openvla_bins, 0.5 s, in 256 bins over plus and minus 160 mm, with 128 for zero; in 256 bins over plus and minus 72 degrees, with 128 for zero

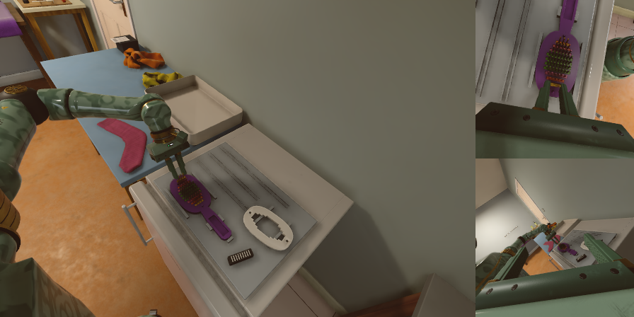R 121 253 164, -26 -70 67, 86 16 49, 110. L -189 47 694, 21 87 45, -74 45 -50, 18. Camera 613, 10 -67 -74

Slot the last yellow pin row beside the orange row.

128 128 128 128 128 128 255 128 131 130 128 128 128 25
